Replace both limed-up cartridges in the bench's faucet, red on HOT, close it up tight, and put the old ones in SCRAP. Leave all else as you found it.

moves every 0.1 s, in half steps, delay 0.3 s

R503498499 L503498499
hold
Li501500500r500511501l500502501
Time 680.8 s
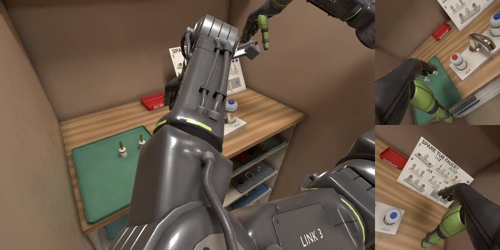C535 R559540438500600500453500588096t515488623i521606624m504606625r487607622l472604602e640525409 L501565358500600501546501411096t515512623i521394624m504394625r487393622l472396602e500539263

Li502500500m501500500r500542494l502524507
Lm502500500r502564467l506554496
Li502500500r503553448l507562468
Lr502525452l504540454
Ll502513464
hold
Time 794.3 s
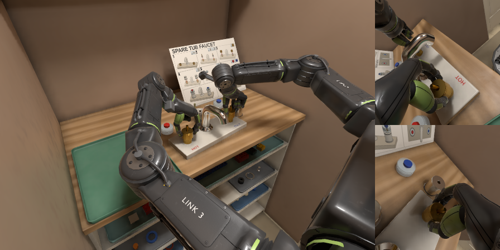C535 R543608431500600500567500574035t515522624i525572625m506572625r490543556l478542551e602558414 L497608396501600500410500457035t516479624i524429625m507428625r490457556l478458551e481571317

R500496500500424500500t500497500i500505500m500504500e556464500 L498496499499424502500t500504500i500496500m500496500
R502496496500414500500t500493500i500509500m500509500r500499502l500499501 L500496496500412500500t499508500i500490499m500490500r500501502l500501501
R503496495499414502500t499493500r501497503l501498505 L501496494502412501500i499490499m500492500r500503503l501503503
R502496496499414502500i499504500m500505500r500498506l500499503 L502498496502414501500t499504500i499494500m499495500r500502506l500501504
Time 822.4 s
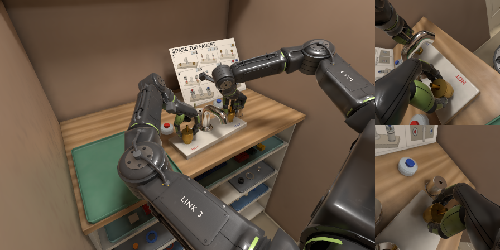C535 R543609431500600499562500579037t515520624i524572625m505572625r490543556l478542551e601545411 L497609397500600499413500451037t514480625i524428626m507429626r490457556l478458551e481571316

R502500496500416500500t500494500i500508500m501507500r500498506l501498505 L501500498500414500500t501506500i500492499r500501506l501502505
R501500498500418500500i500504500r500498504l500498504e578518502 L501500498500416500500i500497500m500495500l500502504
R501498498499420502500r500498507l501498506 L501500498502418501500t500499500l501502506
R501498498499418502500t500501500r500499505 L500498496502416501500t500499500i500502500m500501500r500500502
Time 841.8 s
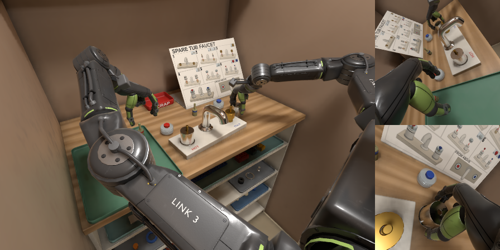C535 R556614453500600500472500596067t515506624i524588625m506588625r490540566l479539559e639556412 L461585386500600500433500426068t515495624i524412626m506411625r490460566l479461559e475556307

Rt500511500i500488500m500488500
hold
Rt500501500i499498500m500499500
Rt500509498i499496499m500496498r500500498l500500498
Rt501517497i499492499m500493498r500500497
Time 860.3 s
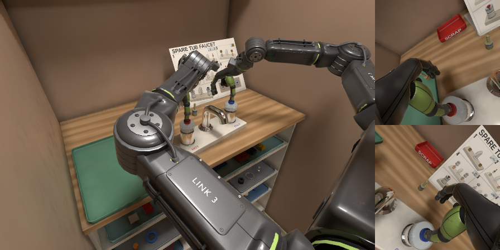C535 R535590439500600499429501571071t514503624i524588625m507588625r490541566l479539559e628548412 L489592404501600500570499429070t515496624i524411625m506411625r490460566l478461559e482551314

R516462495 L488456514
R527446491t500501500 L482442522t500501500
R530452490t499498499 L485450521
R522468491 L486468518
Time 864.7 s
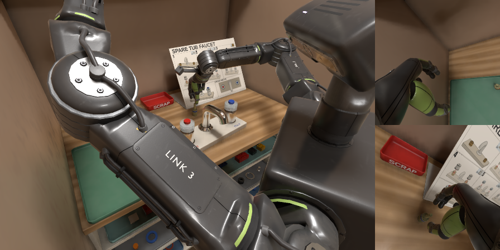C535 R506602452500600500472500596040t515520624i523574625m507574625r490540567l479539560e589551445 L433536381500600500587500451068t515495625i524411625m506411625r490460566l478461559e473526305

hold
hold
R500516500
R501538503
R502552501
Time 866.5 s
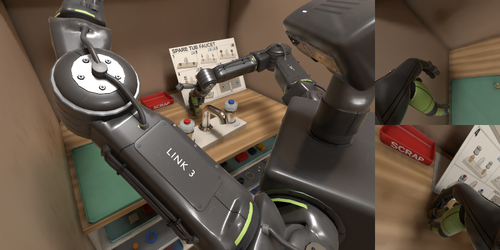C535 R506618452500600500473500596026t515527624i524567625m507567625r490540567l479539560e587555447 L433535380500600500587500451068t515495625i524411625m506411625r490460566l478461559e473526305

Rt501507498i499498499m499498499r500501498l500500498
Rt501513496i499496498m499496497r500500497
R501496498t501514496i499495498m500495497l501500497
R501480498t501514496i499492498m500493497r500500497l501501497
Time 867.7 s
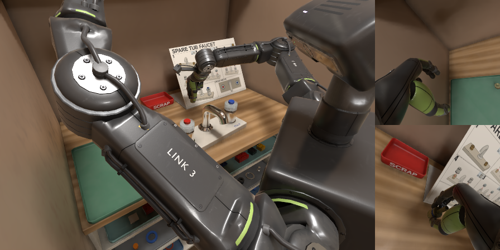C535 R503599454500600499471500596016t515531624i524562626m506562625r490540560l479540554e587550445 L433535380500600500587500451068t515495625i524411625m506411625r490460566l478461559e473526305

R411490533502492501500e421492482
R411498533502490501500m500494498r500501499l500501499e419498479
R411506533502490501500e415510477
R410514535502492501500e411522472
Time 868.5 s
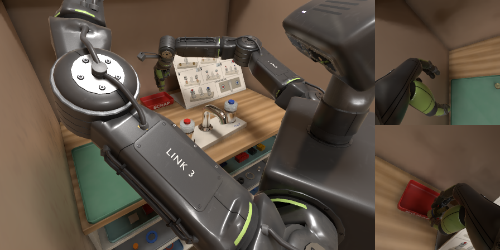C535 R464594469501600499459501591016t515531624i524562626m506562625r490542556l478542551e554547437 L433535380500600500587500451068t515495625i524411625m506411625r490460566l478461559e473526305

R478580507504496502500
R495578502 L504498497
R502560501
R503538499
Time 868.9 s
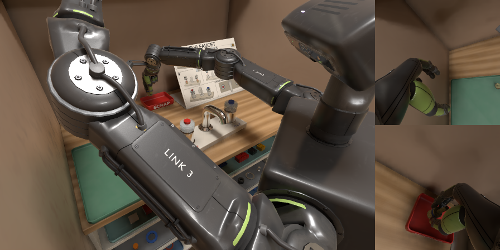C535 R450604474501600500455501589016t515531624i524562626m506562625r489543556l478542551e536556429 L433535380500600500587500451068t515495625i524411625m506411625r490460566l478461559e473525305

R502522496
R502508496
hold
hold
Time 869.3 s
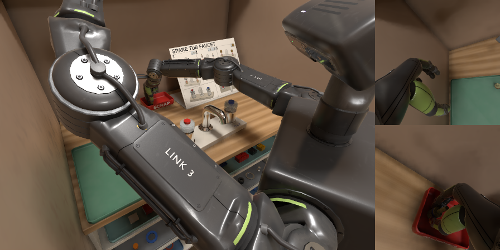C535 R450616475500600500454500589016t515531624i524562626m506562625r489543556l478542551e536563430 L433535380500600500587500451068t515495625i524411625m506411625r490460566l478461559e473525305

R502502496500498500500t501511497i499493498m500495498
Rt500505499i500497499m500498499
R502500496t500499500i500501500m500501500
R502496496t500497500i500503500m500503500
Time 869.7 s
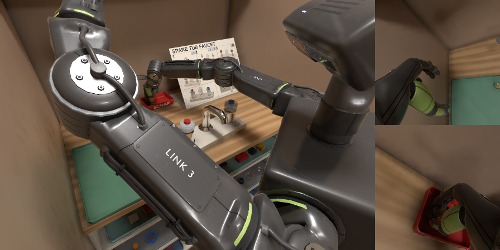C535 R450617475500600500454500589016t515531624i524562626m506562625r489543556l478542551e536563430 L433535380500600500587500451068t515495625i524411625m506411625r490460566l478461559e473525305

R502478496t500495500i500505500m500505500
R500454496t500491500i500510500m500510500r500498504l501498502
R502426487500502500500t500494500i500508500m500508500r500499503l500499503e492460489
R501414471500504500500i500505500m500504500r500498507l501498506
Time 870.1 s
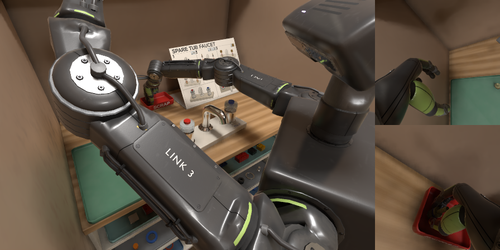C535 R450616475500600500454500589021t515529624i524564626m506564625r489543556l478542551e536563430 L433535380500600500587500451068t515495625i524411625m506411625r490460566l478461559e473526305

R500434439500506500500r500500504l500500504
R499468410500508500500i500499500r500500504
R498488398501510498500r500500502l500500502
R498494394500510500500r500500502
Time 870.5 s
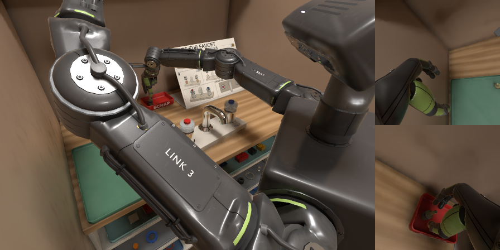C535 R450601470499600500456500590036t515522624i524573626m506572625r490541561l478540555e536555429 L433535380500600500587500451068t515495625i524411625m506411625r490460566l478461559e473526305

R499494392500510500500e486476479
R498494394498510499500r500500502l501500501e479476471
R498494394498510499500
R500496394500510500500r500499501
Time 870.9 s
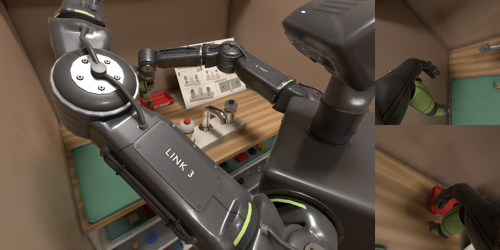C535 R449599448499600500462499592035t515522624i524572626m506572625r490541564l478540558e537549428 L433535380500600500587500451068t515495625i524411625m506411625r490460566l478461559e473526305

R497496395500510500500l500499501
R498498402498508499500r500499501
R500508426e473494468
R501516453501502498500e481502479
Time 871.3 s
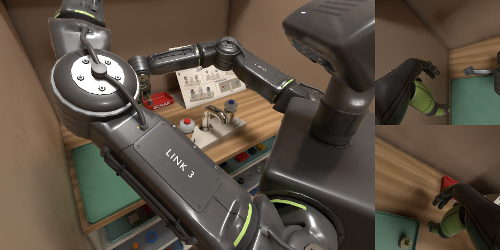C535 R449599425499600500470499595035t515522624i524572626m506572625r490541566l479540559e533545422 L433535380500600500587500451068t515495625i524411625m506411625r490460566l478461559e473526305

R501512480l501500500e489506490
R503504495
hold
hold
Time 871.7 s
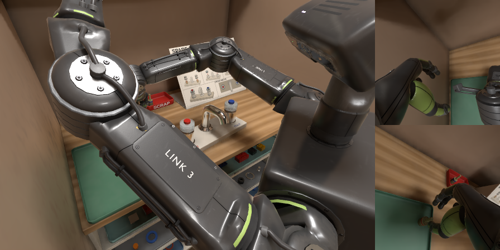C535 R449601411500600501473499596035t515522624i524572626m506572625r490540566l478539560e528544415 L433535380500600500587500451068t515495625i524411625m506411625r490460566l478461559e473526305

hold
hold
hold
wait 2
R508516497t500497500i500503499m500503500
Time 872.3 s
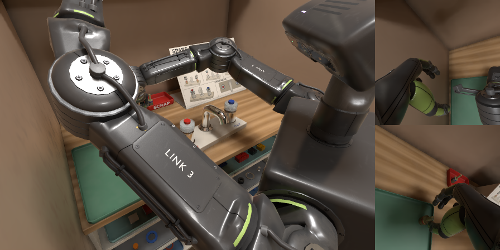C535 R449601411500600500473500596035t515522624i524572626m506572625r490540566l479539560e527544415 L433535380500600500587500451068t515495625i524411625m506411625r490460566l478461559e473526305

R515534497
R513552497i500502500
R505560498
R503552499
R502536496
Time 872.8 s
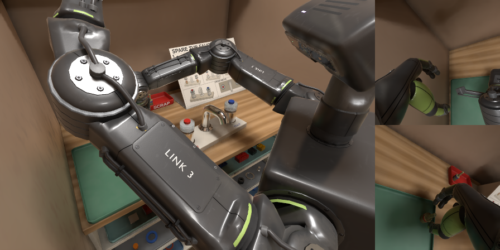C535 R451606410500600501473500596040t515520624i524574625m506574625r490540566l479539560e528546416 L433535380500600500587500451068t515495625i524411625m506411625r490460566l478461559e473526305

R501516498
hold
R503496499
Re501496498
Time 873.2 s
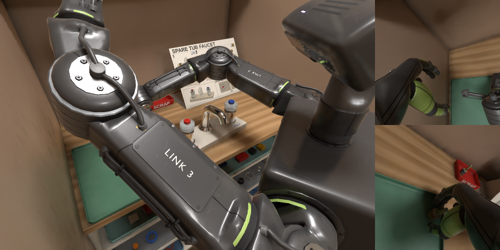C535 R451617410500600500473500596040t515519624i524574625m506574625r490540566l479539560e526551418 L433535380500600500587500451068t515495625i524411625m506411625r490460566l478461559e473526305

hold
hold
Rt500506500i500494500m500494500
Rt500512500i500488500m500488500
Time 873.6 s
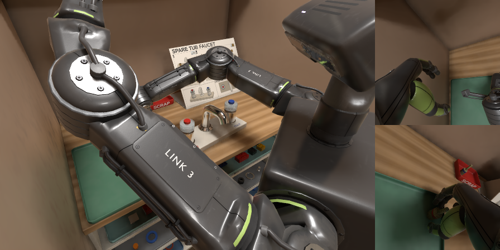C535 R451617410500600500473500596040t515519624i524574625m506574625r490540566l479539560e526551417 L433535380500600500587500451068t515495625i524411625m506411625r490460566l478461559e473526305

Ri500488500
Rt500510500i500494500m500490500
Rt500503500i500495500m500495500
Rt501500499i499497499m500499499
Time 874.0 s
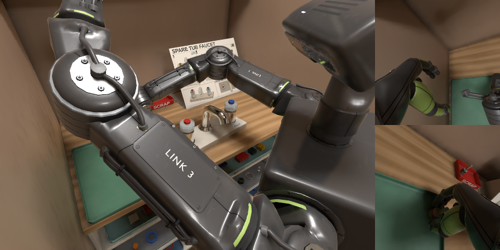C535 R451617410500600500473500596026t515526624i524566626m506567625r490540566l479539560e526551417 L433535380500600500587500451068t515495625i524411625m506411625r490460566l478461559e473526305

Rt501505498i499495498m500498498r500500498l500501498
Rt501510497i499495498m500497498r500500497l501500497
R501496498i499496499
R501480498r500500497l501500497
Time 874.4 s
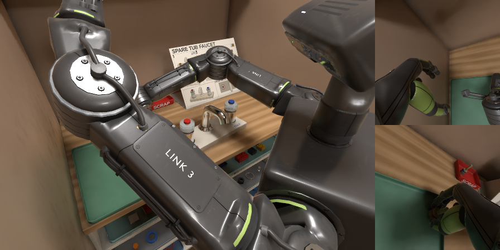C535 R451617410500600500473500596019t515528624i524562626m507562625r490540566l479539560e526551417 L433535380500600500587500451068t515495625i524411625m506411625r490460566l478461559e473526305

R503458499i499495499m499496499r500500497
R502430501l500500498
R502412505500498500500t501510497i499493498m499495498r500500497l500500498e515458497
R505424534500496500500m500495498l500500498e522466509
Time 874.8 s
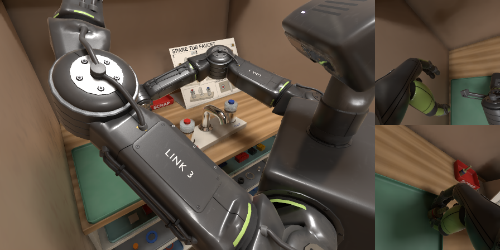C535 R451614410500600500473500596017t515530624i524562626m507562625r490540563l479539556e526551417 L433535380500600500587500451068t515495625i524411625m506411625r490460566l478461559e473526305

R507448566500494500500t501511497r500501497l500501498e530484524
R507476591498494499500r500501497l500501498e535500533
R509492601500492500500
R511498602500492500500i499493498m500495498r500501498l500501499
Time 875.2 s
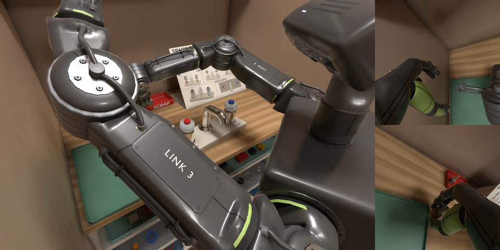C535 R451599415500600500471500596017t515530624i524561626m506562625r490540560l479539554e530543418 L433535380500600500587500451068t515495625i524411625m506411625r490460566l478461559e473525305

R510500599500492500500t501512497l500501499
R510498599501492503500r500501499
R510498599501492503500t501513497m500494498r500501499l500501499e520516522
R510498599500492500500i498493498r500502499e513514514
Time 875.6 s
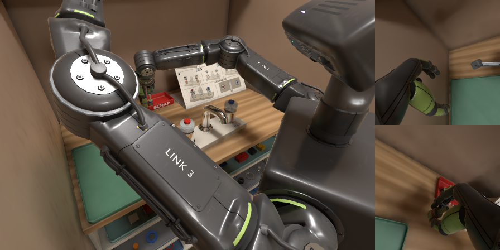C535 R453597438501600500465501594017t515530624i524561625m506562625r490541557l478541552e537545426 L433535380500600500587500451068t515495625i524411625m506411625r490460566l478461559e473526305

R509498597500492500500
R511504598502492501500t501513496
R509514592502492501500
R507546562
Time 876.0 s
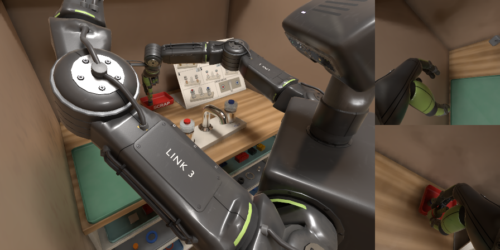C535 R454597460500600499459501591016t515530624i524561626m506562625r490543556l478542551e542548431 L433535380500600500587500451068t515495625i524411625m506411625r490460566l478461559e473526305

R504576527502496501500
R502576505
R501558498e495524502
R500536496
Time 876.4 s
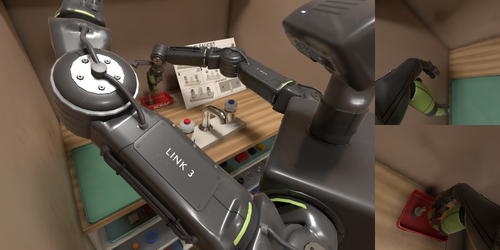C535 R456605478500600499455501589016t515530624i523561626m506562625r490543556l478542551e541555433 L433535381500600500587500451068t515495625i524411625m506411625r490460566l478461559e473526305

R500518496
R502506496
hold
R502502496
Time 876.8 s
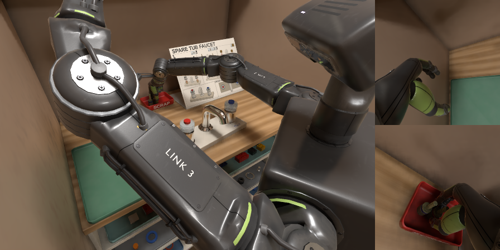C535 R455617478500600500454500589016t515530624i523561626m506562625r490543556l478542551e541561434 L433535380500600500587500451068t515495625i524411625m506411625r490460566l478461559e473526305

hold
Rt501510497i499494498m500495498
Rt500503499i500498499m500498499
R502502496498498499500t500499500i500501500m500501500
Rt500497500i500504500m500504500
R502496496501502498500t500495500i500506500m500506500
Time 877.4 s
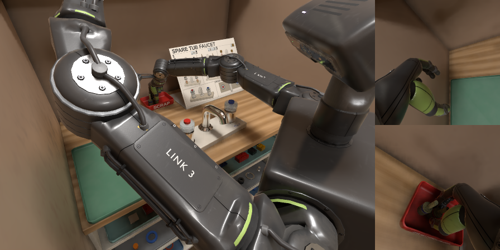C535 R456617478499600500454500589017t514530624i523561626m506562625r490543556l478542551e541562434 L433535380500600500587500451068t515495625i524411625m506411625r490460566l478461559e473526305

R502480496t500491500i500511500m500510500r500498504l501498504
R502458496t501494500i500508500m500507500l500499503
R502434496t501497500r500498507l501498506
R503414495
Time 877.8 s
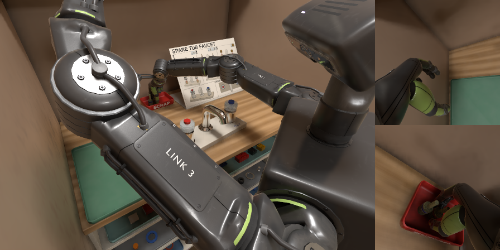C535 R456617478500600500454500589025t514526624i524566625m507566625r490543556l478542551e541562434 L433535381500600499587500451068t515495625i524411625m506411625r490460566l478461559e473526305

R510408485l500500503
R518412473i500499500r500500502l500500502e521452499
R530422459r500500502l500500502e539450507
R539432446e546456512
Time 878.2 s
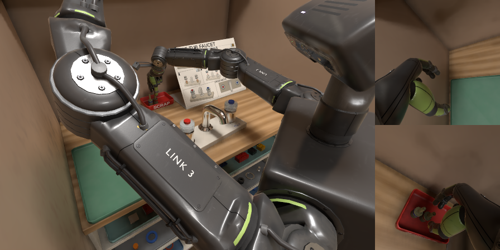C535 R456602478500600500454500589036t515521624i524572625m507572625r490541563l479539557e541556433 L433535380500600500587500451068t515495625i524411625m506411625r490460566l478461559e473526305

R543438441r500500502e548462511
R542442445r500499501l501500501e544466507
R532454456
R520468470498500499500
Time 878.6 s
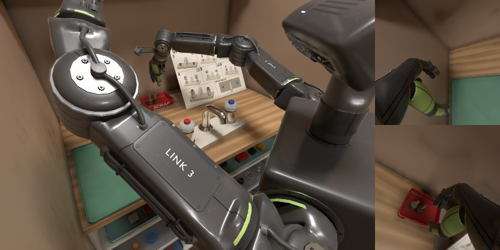C535 R463586468500600501454499589036t515521624i524572625m507572625r490541565l478539559e550546435 L433535380500600500587500451068t515495625i524411625m506411625r490460566l478461559e473526305

R510484485
hold
R502498496
hold
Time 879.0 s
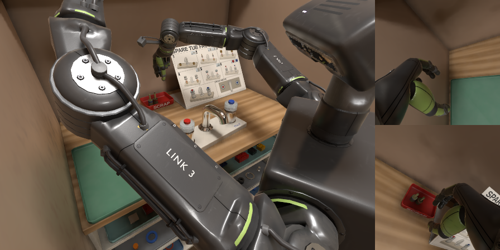C535 R469577460500600500454500589036t515521624i524571625m507572625r490540566l479539559e557540436 L433535380500600500587500451068t515495625i524411625m506411625r490460566l478461559e473526305

hold
hold
hold
hold
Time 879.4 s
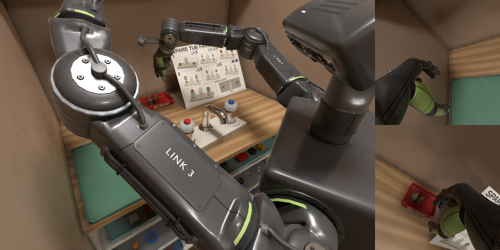C535 R469578460500600500454500589036t515521624i524571625m507572625r490540566l479539560e558540436 L433535381500600499587500451068t515495625i524411625m506411625r490460566l478461559e473526305

hold
hold
hold
hold
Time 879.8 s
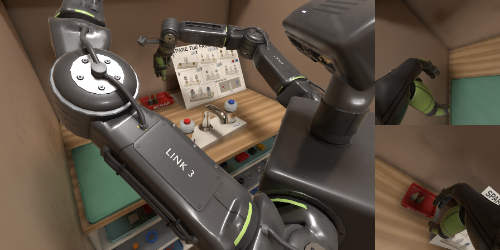C535 R469577460500600500454500589036t515521624i524571625m507572625r490540566l479539560e558540436 L433535380500600500587500451068t515495625i524411625m506411625r490460566l478461559e473526305

done
